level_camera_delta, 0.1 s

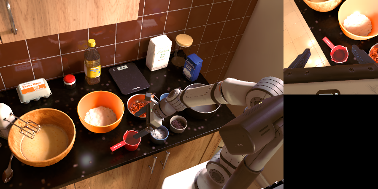R 87 1026 743, -64 77 -2, 4 6 100, 110. Camera 1229, 8 74 66, 99 -10 0

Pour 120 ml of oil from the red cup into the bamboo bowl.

R501537514504514489500
